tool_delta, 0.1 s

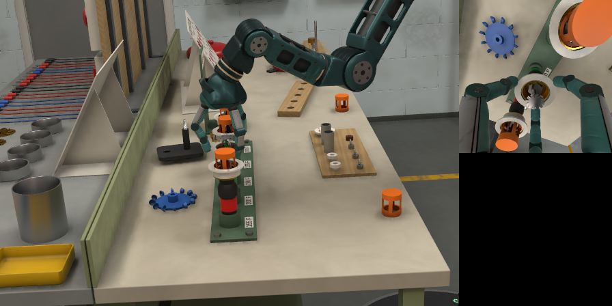R -40 524 1442, 0 100 0, 100 0 -3, 68, tips 0 -42 152, 37 21 152, -37 21 152. Base. Camera 668, -2 35 94, 100 7 0

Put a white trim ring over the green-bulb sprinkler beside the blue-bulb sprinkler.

R500500501500500500503t500498500i501501500m499501500 B500500500
